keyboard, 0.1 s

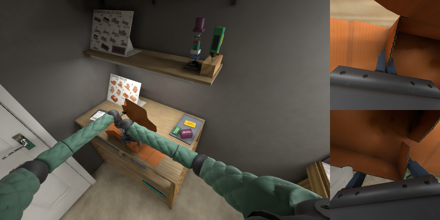R -241 791 513, 0 100 0, 99 0 -13, 100. L -346 835 704, 18 96 21, 77 0 -64, 3. Base. Camera 852, 0 66 75, 100 0 0

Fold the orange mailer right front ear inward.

R> a8 w5 e2 x1 L> x3
